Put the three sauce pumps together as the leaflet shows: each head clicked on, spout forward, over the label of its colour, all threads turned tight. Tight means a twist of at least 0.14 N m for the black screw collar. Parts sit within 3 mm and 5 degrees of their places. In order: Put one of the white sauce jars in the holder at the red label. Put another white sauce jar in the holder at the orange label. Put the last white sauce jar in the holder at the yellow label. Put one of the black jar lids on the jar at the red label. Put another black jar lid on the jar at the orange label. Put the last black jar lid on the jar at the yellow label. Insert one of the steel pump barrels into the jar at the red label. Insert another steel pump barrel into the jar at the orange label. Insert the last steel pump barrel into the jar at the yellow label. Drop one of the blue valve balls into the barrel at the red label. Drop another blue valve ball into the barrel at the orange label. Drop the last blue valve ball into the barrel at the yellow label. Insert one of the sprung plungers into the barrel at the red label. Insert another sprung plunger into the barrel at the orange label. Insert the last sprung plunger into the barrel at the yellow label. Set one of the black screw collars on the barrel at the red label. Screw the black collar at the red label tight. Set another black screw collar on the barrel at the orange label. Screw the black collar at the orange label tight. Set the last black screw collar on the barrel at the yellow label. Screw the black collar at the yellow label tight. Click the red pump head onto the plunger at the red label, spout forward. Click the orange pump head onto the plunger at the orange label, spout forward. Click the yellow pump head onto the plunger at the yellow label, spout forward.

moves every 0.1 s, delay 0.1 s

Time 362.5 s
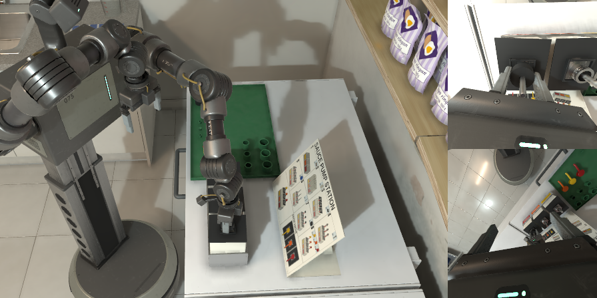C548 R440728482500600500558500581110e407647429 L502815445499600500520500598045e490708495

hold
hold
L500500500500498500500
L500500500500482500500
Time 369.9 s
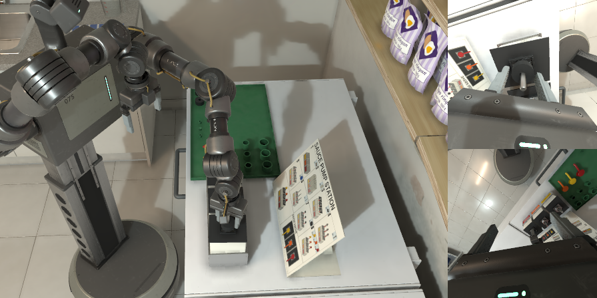C548 R440728482500600500558500581110e407647429 L503810445499600500409499541054e494710499

L496485551500487500500
L496497558500483500500
L495505560500481500500
L494506559500481500500
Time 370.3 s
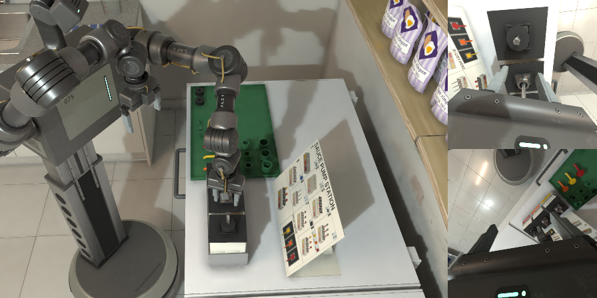C548 R440728482500600500558500581110e407647429 L501803461500600500404500528058e505703517

L494507559500481501500
L494507558501482501500e515503550
L494507558501482501500e511504549
L494507558500482500500e508505550
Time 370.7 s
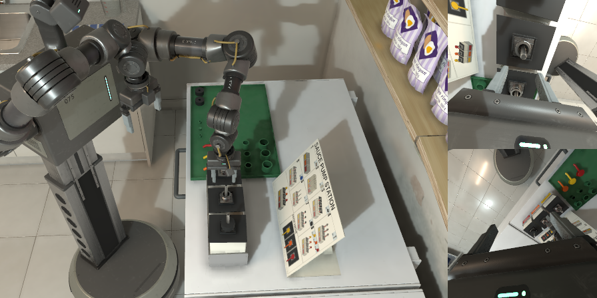C548 R440728482500600500558500581110e407647429 L499806488500600499400500498058e513705539

L494509560500481500500e506506553
L495509558500482500500
L494512559501482500500
L494514557501482500500e497518556
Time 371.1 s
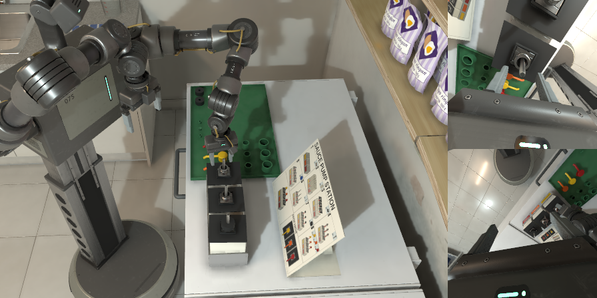C548 R440728482500600500558500581110e407647429 L497809512500600499404500472058e516707561

Re500500500 L494515557500482500500e492523561
L495516557500482500500
L494517557500482501500e480521563
L494514556500483500500e475517562
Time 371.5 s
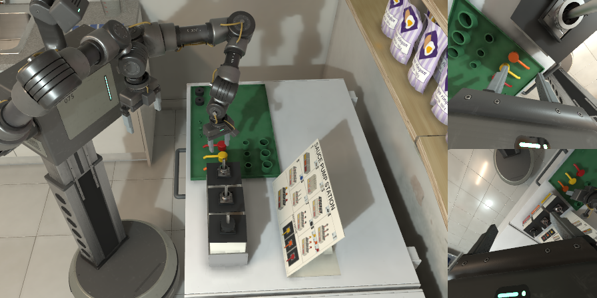C548 R440729482500600500558500581110e407648429 L495816536500600499415500448058e513715586

L493516558501482500500e471514562
L493516557500482500500
L492517556500482500500
L491516556500482500500
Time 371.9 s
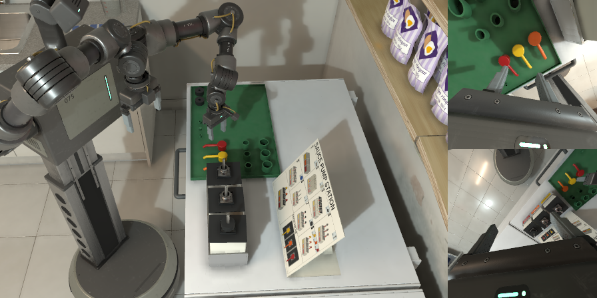C548 R440728482500600500558500581110e407647429 L493822560500600499431500428058e501721612

L489515556500482500500
L488515556500482500500
L486516555500482500500
L485516555500483500500
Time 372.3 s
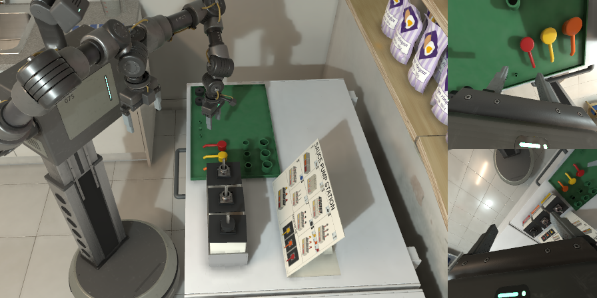C548 R440728482500600500558500581110e407647429 L489829583500600499452499412058e484721632

L485515555501483499500
Re499500500 L485515555501482500500e472486518
L485516554500482500500e481485510
L485516554500482500500e488486506
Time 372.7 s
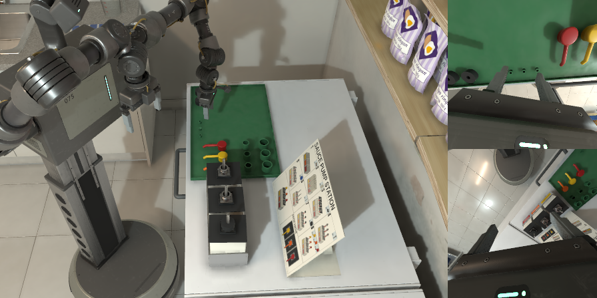C548 R440728483500600500558500581110e407647429 L482836606500600500476500403058e469717643

L486515554500482499500e495489502
L485515554500482499500e501492499
L484515554500483500500e508498495
L485515553500483500500e513505493
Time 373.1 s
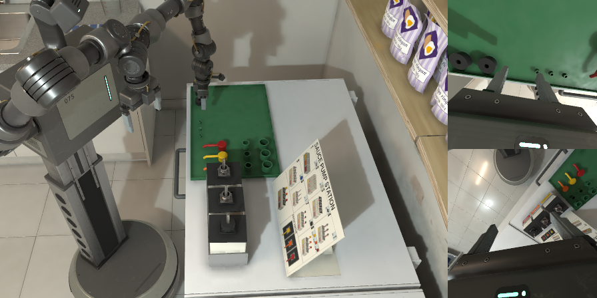C548 R440728482500600500558500581110e407647429 L476842629500600500502500400058e466712644

L488513545500485499500e513509492
L491510533500489499500e512511493
L495505518500494500500
L498501506
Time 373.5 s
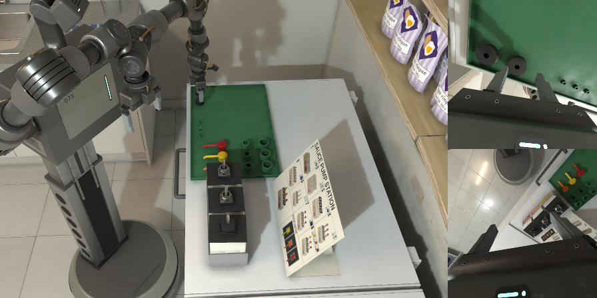C548 R440728483500600500558500581110e407647429 L471848648501600500522500403058e471715641

hold
hold
L500506500
L500512500
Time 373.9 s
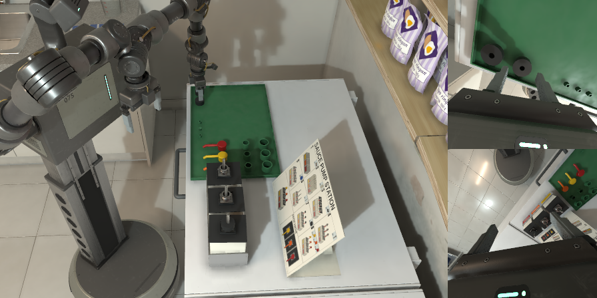C548 R440728482500600500558500581110e407647429 L471848650500600500524500403058e472716641

L500514499
L500512499
L499512499
L499512500e504513496
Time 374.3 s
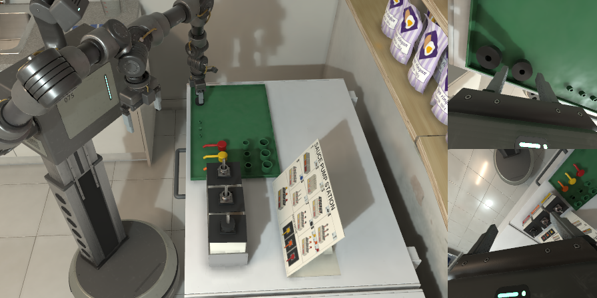C548 R440728483500600500558500581110e407647429 L471853649500600500524500403058e475721639

L500512500e502514497
L500511500e501510497
L499506500e500507499
hold
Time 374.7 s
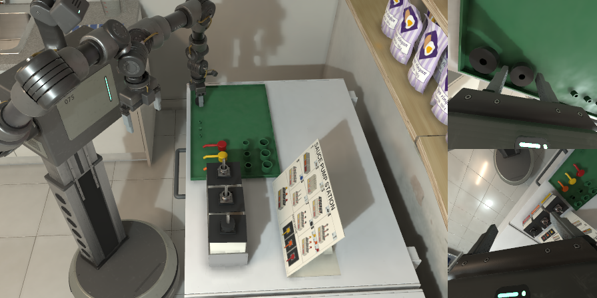C548 R440728482500600500558500581110e406647429 L471858649500600500524500403058e476727637

hold
L500499500500500500482
L500500500
hold
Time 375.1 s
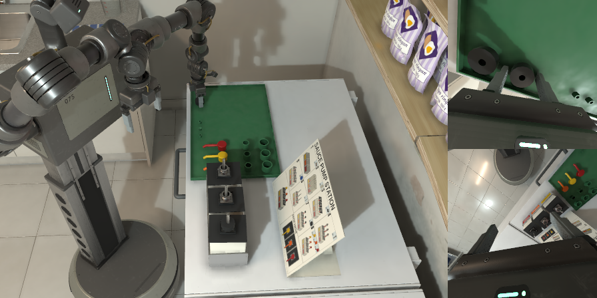C548 R440728482500600500558500581110e406647429 L471859649500600500524500403058e476727637

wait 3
L500500500500500500495
hold
hold
L501487496
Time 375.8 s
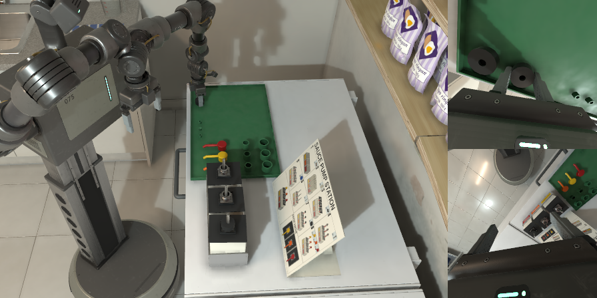C548 R440728482500600500558500581110e406647429 L471859650500600500524500403044e476727637

L503475490500499500500
L507469476500493500500
L511470459500486500500
L514472450500482500500
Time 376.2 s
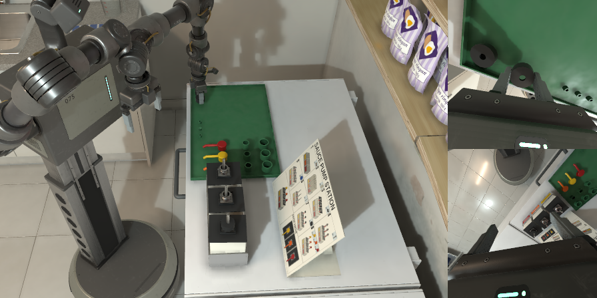C548 R440728483500600500558500581110e407647429 L472851645500600500528500404044e474718640

L516475447500481500500
L516477447500480500500
L516478448500480500500
L516478448499480500500
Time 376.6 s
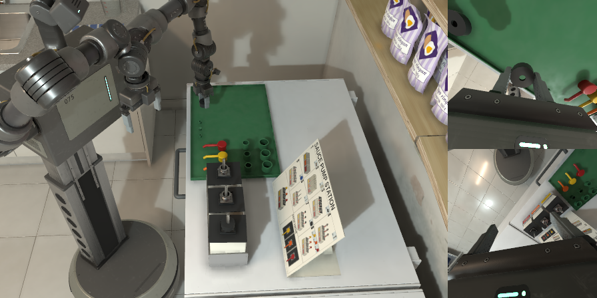C548 R440728482500600500558500581110e406647429 L478840624501600501553500415044e471710641

L516478448499480501500
L515477446500479501500
L515478446500479500500
L515478447500480500500
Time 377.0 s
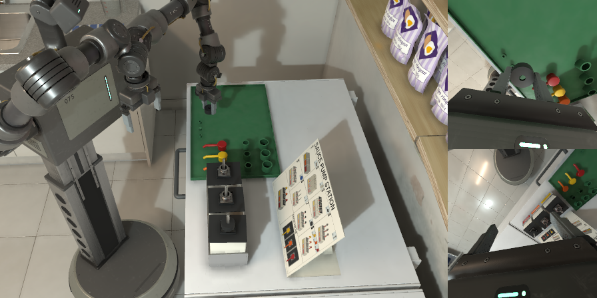C548 R440728483500600500558500581110e406647429 L485831602500600500575500434044e474712640

L515478447500480501500
L513478447500480501500
L511478448501480500500
L510478447501479500500e536524462
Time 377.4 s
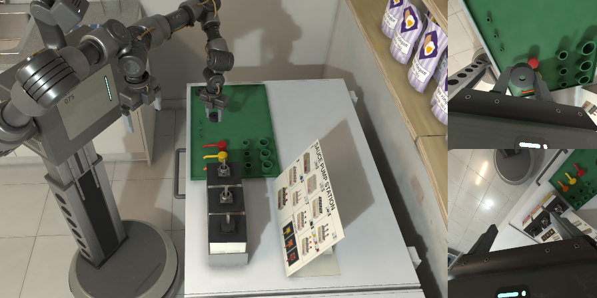C548 R440728482500600500558500581110e406647429 L491821580500600500590500457044e483722632

L509478446500479500500e538515455
L508478445500479500500e540503448
L506478445500480501500e539491445
L505477445500480500500e537481440
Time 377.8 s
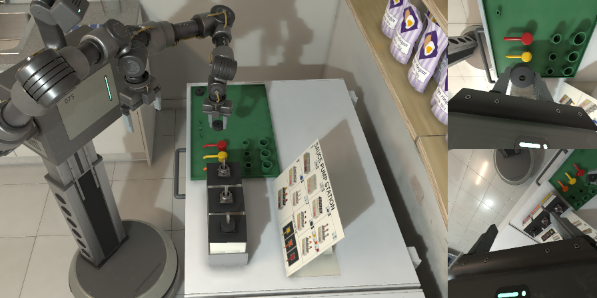C548 R440728482500600500558500581110e407647429 L494812558500600500599500485044e498728615

L505477446500479500500e531477440
L505477446500479500500e526470440
Re501500500 L504477445500479501500e520464440
L504478445500480500500e515461441
